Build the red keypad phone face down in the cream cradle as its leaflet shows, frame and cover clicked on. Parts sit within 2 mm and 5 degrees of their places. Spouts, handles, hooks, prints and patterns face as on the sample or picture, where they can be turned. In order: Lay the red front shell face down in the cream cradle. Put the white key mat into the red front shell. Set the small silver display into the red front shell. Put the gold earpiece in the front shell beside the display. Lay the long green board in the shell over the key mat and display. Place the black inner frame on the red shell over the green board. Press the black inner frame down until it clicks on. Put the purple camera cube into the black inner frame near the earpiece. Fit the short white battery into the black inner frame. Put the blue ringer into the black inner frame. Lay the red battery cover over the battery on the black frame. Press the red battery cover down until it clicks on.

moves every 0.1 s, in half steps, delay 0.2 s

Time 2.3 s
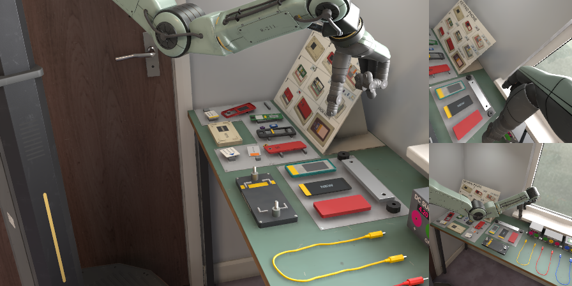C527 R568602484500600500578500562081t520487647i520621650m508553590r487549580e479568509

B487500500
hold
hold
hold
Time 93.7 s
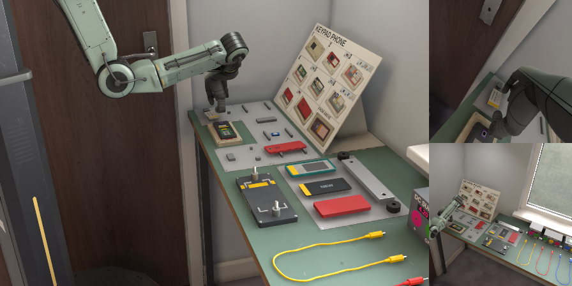C527 R496659618499600499471500596030t521522630i522590631m508552589r487548580e430610562

hold
R500502500
hold
hold
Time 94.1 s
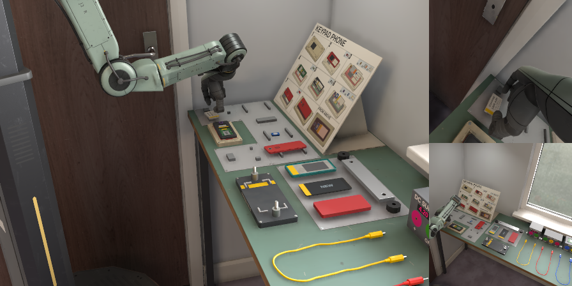C527 R494662622500600500465500594030t521522630i522590631m508552589r487548580e430610564

R500504500
R499510498
R497514499
R497518499
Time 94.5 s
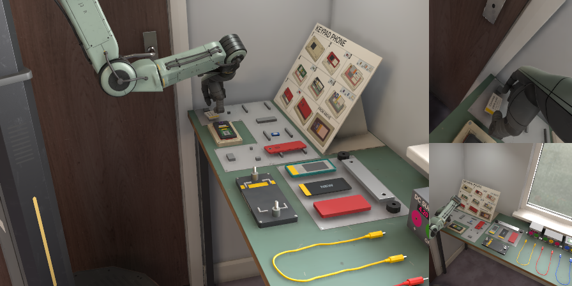C527 R495662622500600500466500594030t521522630i522590631m508552589r487548580e430610564

R497518499
R497516499
R497512499
hold
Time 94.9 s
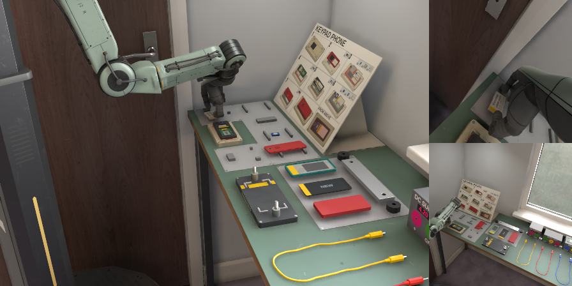C527 R494666622500600500466500594030t521522630i522590631m508552589r487548580e430610564

R500502500
hold
hold
hold
Rt501504498i500497499
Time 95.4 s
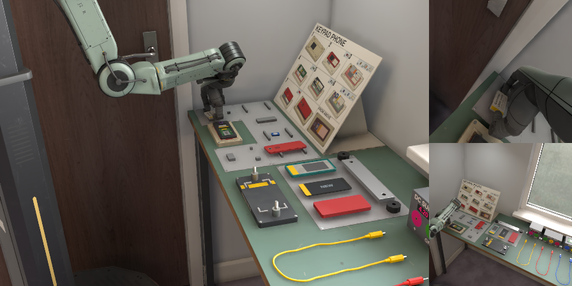C527 R494668622500600500466500594030t521522630i522590631m508552589r487548580e429610564

Rt501505498i501495499
Rt501504499
Rt500501499i500499499
Rt500502499i500497498m500500497r500500497
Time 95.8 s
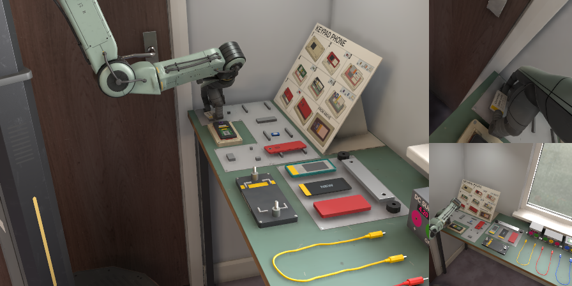C527 R494667622500600500466500594028t522524629i522589631m508552589r487548580e429610564

Ri500497499m500500496r500500496
Rt500503499i501496499
Rm500500496r500500496
hold
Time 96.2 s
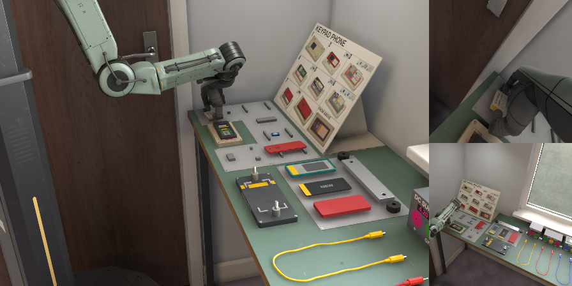C527 R494668622500600500466500594028t522524629i522590630m508552587r487548577e429610564

Rm500500496r500501497
hold
R500494500
R500484500m500501499r500501499
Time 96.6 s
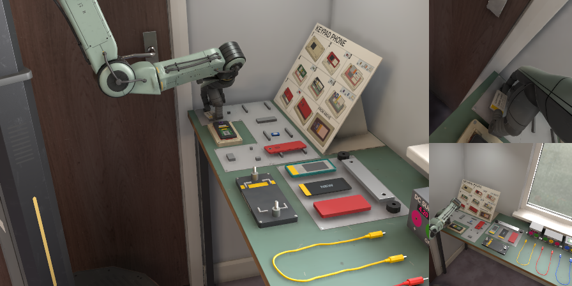C527 R494668622500600500466500594028t522524629i522590630m508552582r487549573e429610564

R500472500
R499464498500502500500
R501464497500508500500
R502472495500514500500
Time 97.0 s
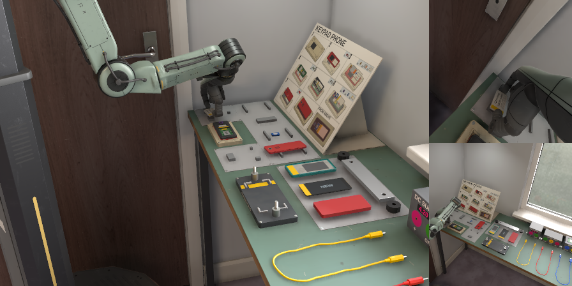C527 R494664622500600500466500594028t522524629i522590630m508553580r487550572e429610564

R501482490500522500500
R502492487500532500500
R504498486500536500500
R503500485500536500500
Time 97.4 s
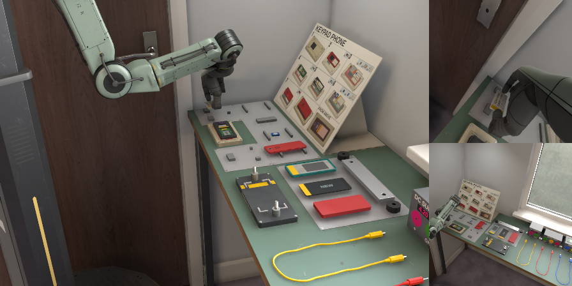C527 R494658621500600500476500597028t522524629i522590630m508553580r487550572e427611562

R503500485500536500500
R504500486502536499500
R504500486502538499500
R503500485500538500500
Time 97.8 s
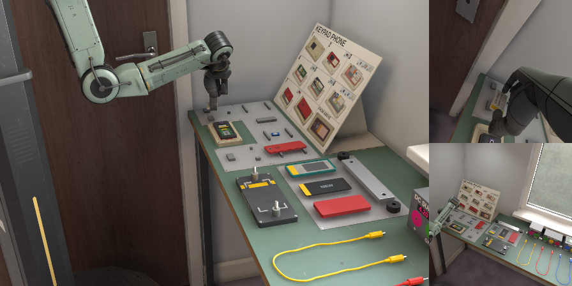C527 R495658618500600500504500600028t522524629i522590630m508553580r487550572e419612559

R501500486500536500500
R502500487499536498500
R504500486499536498500
R503500485500536500500
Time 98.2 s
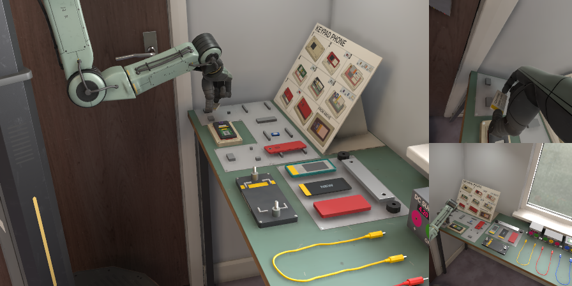C527 R496657614500600501532499595028t522524629i522590631m508553580r487550572e411613556

R503502485500536500500
R504500486499536498500
R502500487499536498500
R501500486500538500500
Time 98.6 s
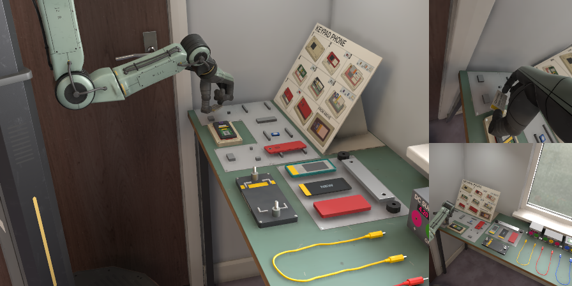C527 R496658611500600501557499582028t522524629i522590631m508553580r487550572e404614553

R503500485500538500500
R504500486499536498500
R504500486499536498500
R504500486500536500500
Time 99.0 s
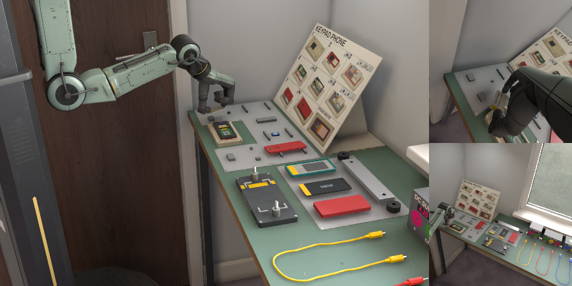C527 R497658608500600501578499562028t522524629i522590631m508553580r487550572e398613551

R503500485500536500500
R503500485499536498500
R504500486499536498500
R504500486500538500500
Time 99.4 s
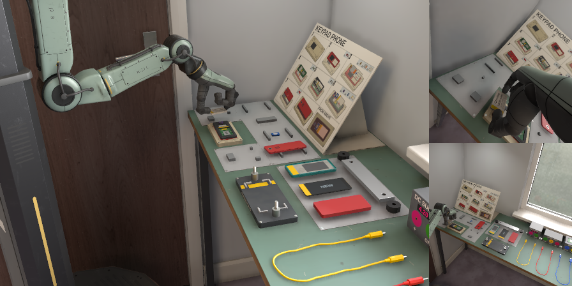C527 R498658605501600501592499538028t522524629i522590630m508553580r487550572e396613549

R504500486500538500500
R504500486498536501500
R504500486498536501500
R503500485500536500500
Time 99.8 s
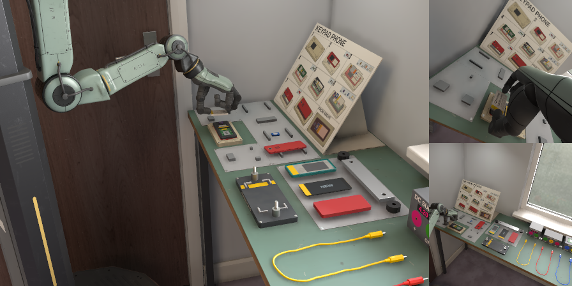C527 R499658601501600501599499510028t522524629i522590631m508553580r487550572e396613548

R501500486500538500500
R502500487498538501500
R504500486498536501500
R504500486500536500500
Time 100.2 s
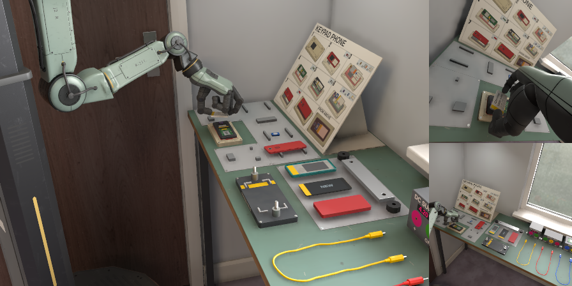C527 R499658598501600501598499482028t522524629i522590631m508553580r487550572e399613549

R504500486500536500500
R504500486498536501500
R504500486498536501500
R504500486498536501500
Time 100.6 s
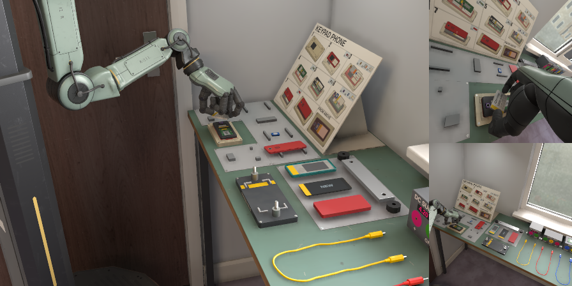C527 R500658595501600500589499455028t522524629i522590631m508553580r487550572e403613552

R503500485498538501500
R504500486500538500500
R504500486500536500500
R504500486498536501500
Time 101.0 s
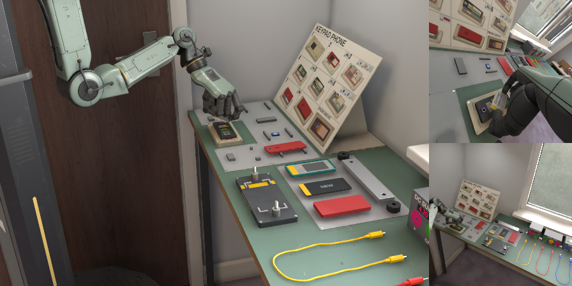C527 R501658592501600500575499434028t522524629i522590631m508553580r487550572e409613557

R506500485498536501500
R506502485498536501500
R504506486498536501500
R502512487500534500500
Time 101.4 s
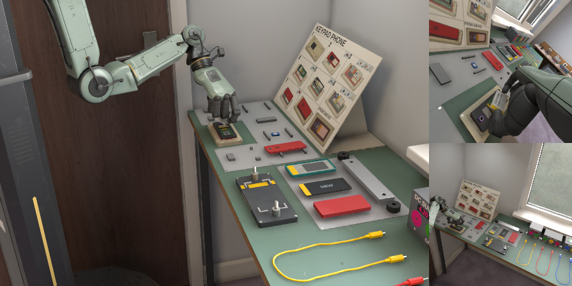C527 R502658589501600499551499414028t522524629i522590631m508553580r487550572e415613561

R502516487500528500500
R501516490498522501500
R502514495500514500500
R501510497501506502500
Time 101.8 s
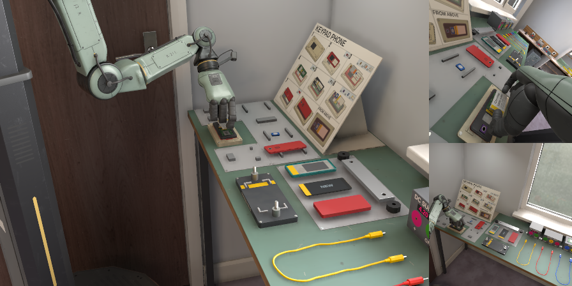C527 R502660586501600499528499404028t522524629i522590631m508553580r487550572e420612565

R500506500501502502500
hold
hold
hold
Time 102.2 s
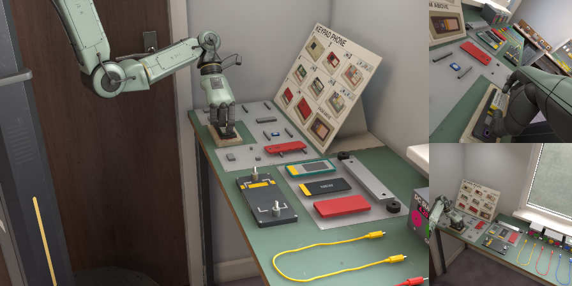C527 R503663585500600499521499402028t522524629i522590631m508553580r487550572e422611566

R500500500498500496500
R500504500499500494500
R498506501501500493500
R497506499501500493500
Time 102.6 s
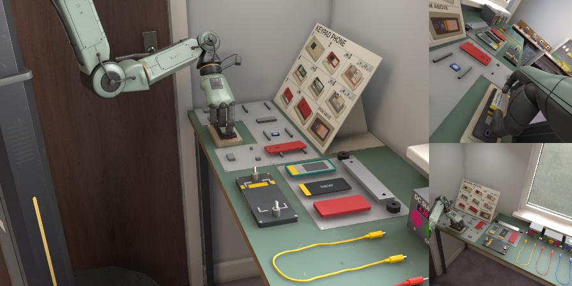C527 R503663585501600498521498402028t522524629i522590631m508553580r487550572e422611566

R499506498499500494500
R500504500500500496500
hold
hold
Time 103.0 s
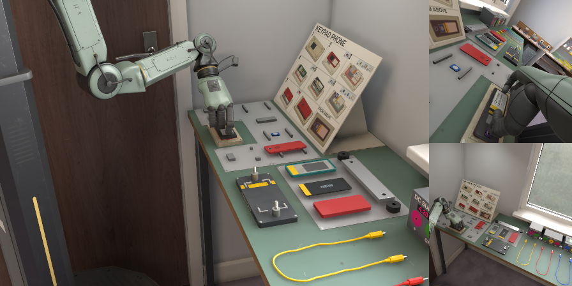C527 R503664585506600498520497402028t522524629i522590631m508553580r487550572e419612564

R500500500499500498500
R499500498500500496500
R497500499502498495500
R497500499502498495500
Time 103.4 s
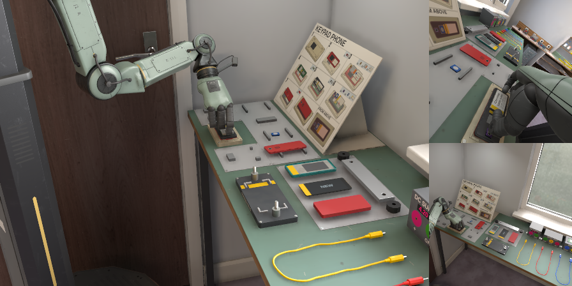C527 R503664585508600498520497402028t522524629i522590631m508553580r487550572e419612564

R500500500502500495500
hold
hold
hold
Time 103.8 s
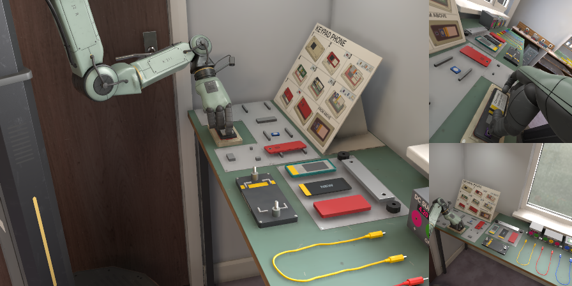C527 R503664585512599499521497402028t522524629i522590631m508553580r487550572e417612563

Rt499501500i500497499
Rt499500500i500499500
Rt500499500i500501501
Ri500501503
Rt500498500i499502503
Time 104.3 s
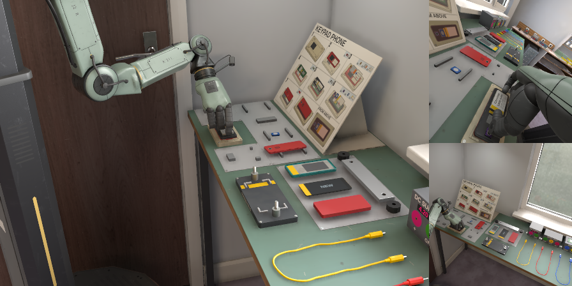C527 R503664585512599499521497402028t522524629i522590630m508553580r487550572e417612563

Rt499498502i499501501m500499504r500499504
R500498500i500500499m500499506r500499506
R500496500499500503500m500500507r500499506
R502494499500500509500m500500505r500499504
R504496498501500513500
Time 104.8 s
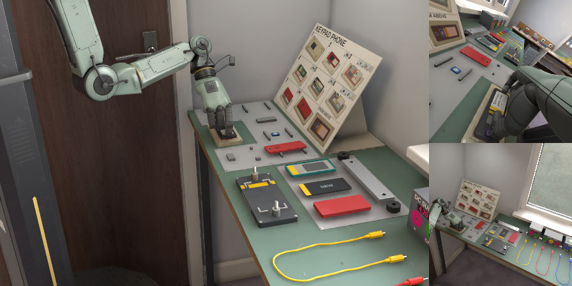C527 R503664585512599499521497402031t521522630i521591633m508552584r487549575e417612563

R504498498501500513500
R502500499500500512500m499500501r500500501
R502500499499500507500
Rm500500501
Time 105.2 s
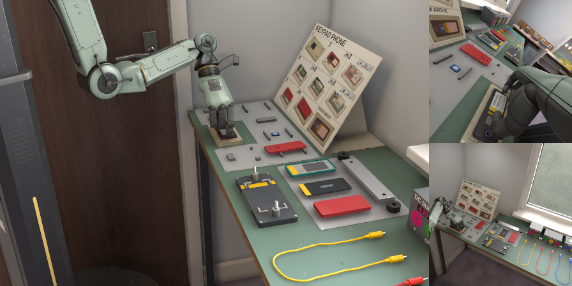C527 R503663585504600500521499402031t521522631i522591632m508552589r487548579e420612565

hold
hold
Rt501503498i500497498
Rt501507498i500493498
Rt501510498i501490499
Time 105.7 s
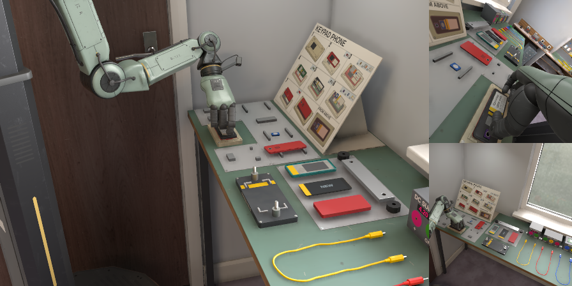C527 R503663585500600499521499402031t521522631i522591632m508552590r487548580e421612565

Rt501509499i502489500
Ri501489500
Rt500506500i500495500
Rt500506500i500495500
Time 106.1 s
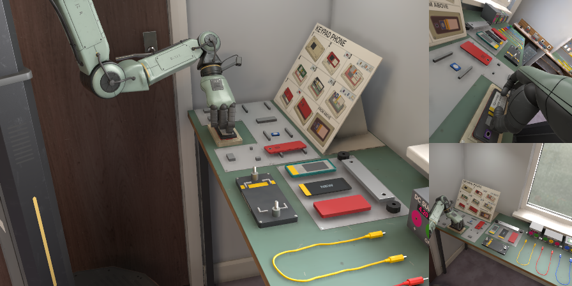C527 R503663585500600499521499402017t522531629i523581631m508552590r487548580e421612565

Rt500506500
Rt500500498i501493497m500500499r500500499
Rt500496500i500499500m500501500r499500500
Rt500499500
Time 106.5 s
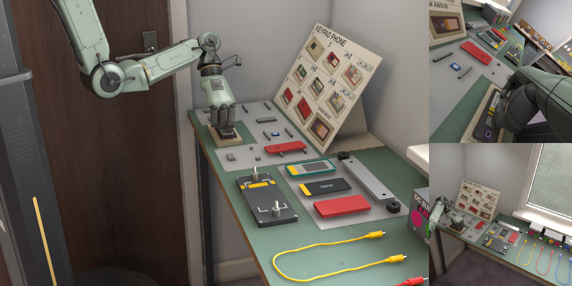C527 R503663585500600499521499402005t522538629i524574631m508552590r487548580e421612565

Rt500503501m500500501
hold
Rt500506498i501494497m500500498r501500499
R498500501t500501500i500500499m500500499r501500500
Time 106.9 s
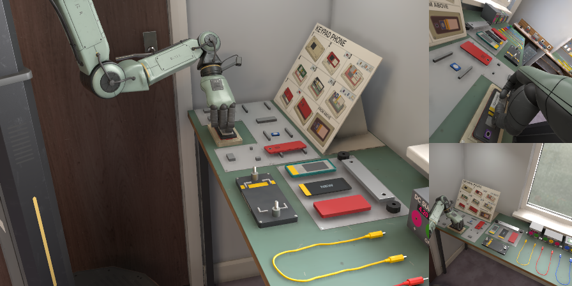C527 R503663585500600499521499402006t522538629i524572631m508553590r486548580e421612565

R497500499i500501500
Rm500500501
hold
hold
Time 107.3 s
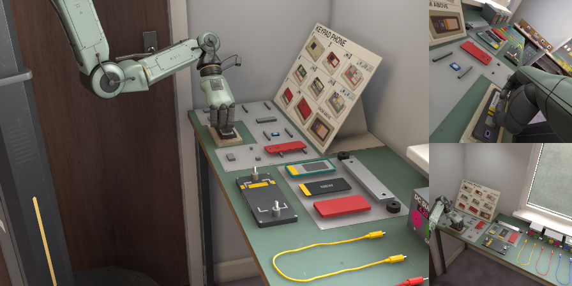C527 R503664585500600499521499402002t522541628i524571630m508553589r487548579e421612565

R498500501
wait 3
R502504499
R502506499
R502506499
R501506502
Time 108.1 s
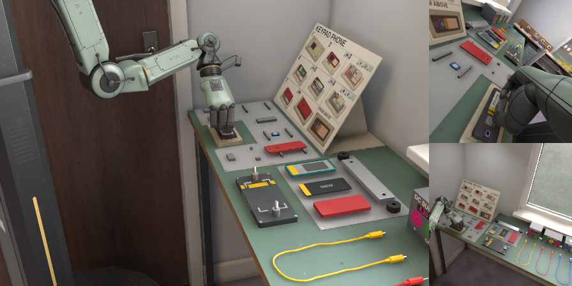C527 R503664584500600499521499402003t522540629i524572630m508553589r487548580e421612565

R501504502
R500508500
R500512500i500501501
R500516500
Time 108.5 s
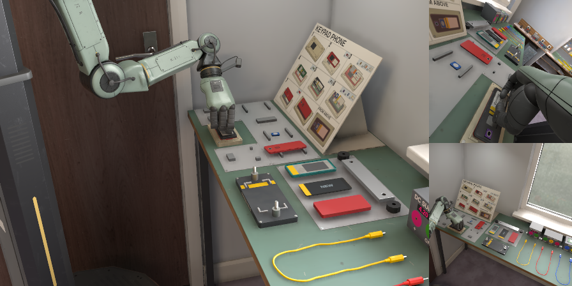C527 R503665585501600499521499402002t522541628i524572630m508553589r487548580e421612565

R500524500501500502500i499501502
R500532500
R500540500t501501501i500500502
R500544500t501504500i500498501m500500497r500500498
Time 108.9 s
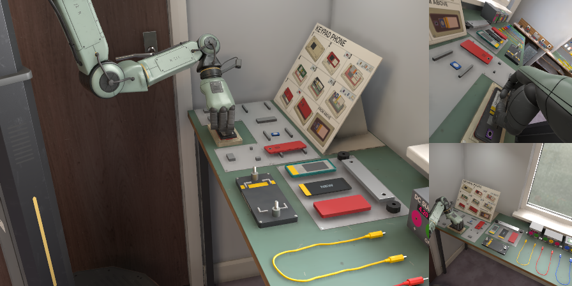C527 R503665585502600500520499402003t522540627i524572629m508553589r487548580e421611565

R498544501t502508499i501494500m500499496r500500496
R498544501t502511497i502491498
Rt502509498i501492499m500500496r500500496
Rt501504501i500497502m500500496r500500497
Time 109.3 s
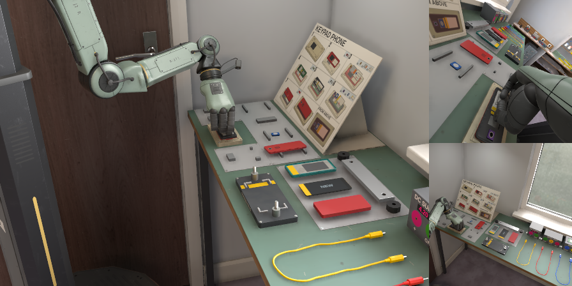C527 R503666584503600500520499402000t522544624i525569625m508552587r487548578e421611565

Rt500501503i499499504m500500496r500500497
Rt500499504i499500505m500500496r500501497
R496532502t500498504i499501505m500500498r500500498
R496522502t500494505i498504506m500500503r500500502
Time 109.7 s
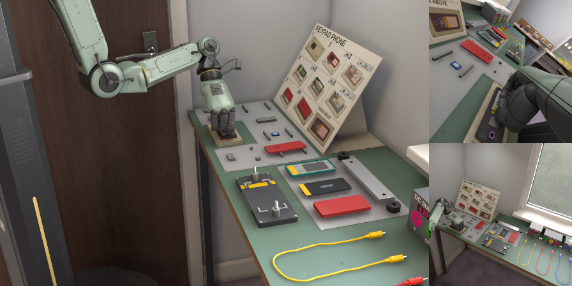C527 R503667584503600500520499402000t523550622i526565623m508552582r487548573e421612565

R496510502t500490506i498508507m500501505r500499507
R496494502t500488506i498510507m500500505
R496486500t500488506i498511507r500500505
R497486499t499492503i498509504m500500503
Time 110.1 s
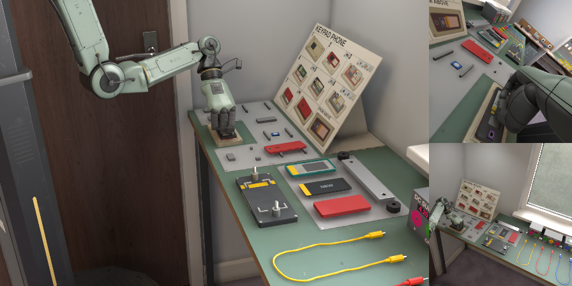C527 R503666585501600500521500402000t523545625i525567626m508552584r487548576e421612565

R499490498t500498501i499503502m499500504
Rt500501499i500499499
hold
hold
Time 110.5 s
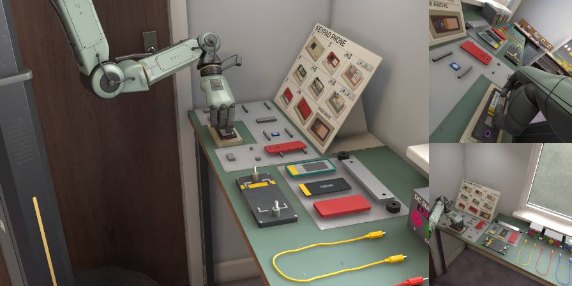C527 R503663585500600500521500402010t522536629i523578632m508552588r487548579e421612565

Rt500501500
R500494500t500496500i500503500
R500486500500498500500t500496500
R505482502500494500500
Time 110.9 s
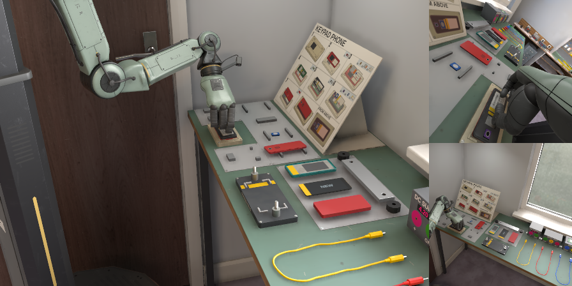C527 R503663585500600500521500402007t522537628i523576631m507552589r487548579e421612565

R511478503500488500500
R519480505500478500500
R527486508500470500500
R531492510500466500500
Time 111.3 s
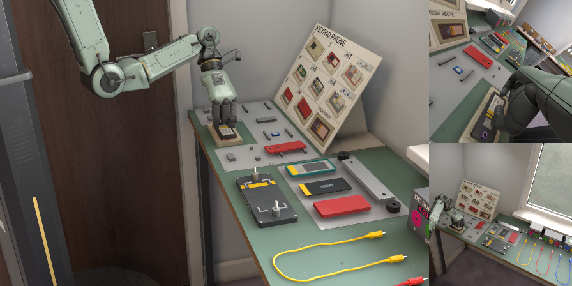C527 R505659585500600500528500404013t522534628i523579631m507552589r487548579e421612565

R533498509500464500500
R533502509500464500500
R533502509501464497500
R531500510501464497500
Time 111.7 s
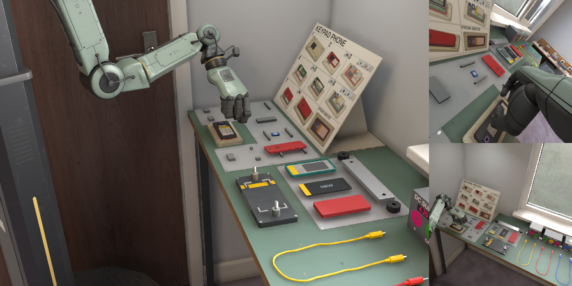C527 R512658587499600500552500415013t522534628i523579631m507552589r487548579e421612565

R530500509500464500500
R533500509500464500500
R533500509502464499500
R533500509501462497500
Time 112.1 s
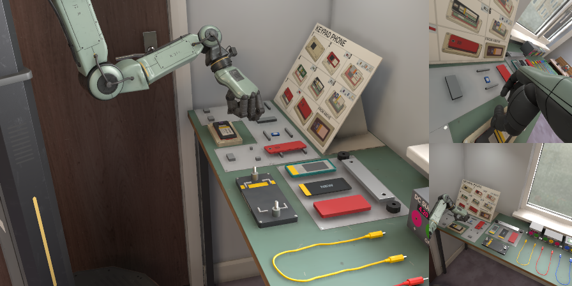C527 R519658589499600499573500432013t522534628i523579631m507552589r487548579e421612563

R531500510501462497500
R531500510502464499500
R533500509502464499500
R533500509502464499500
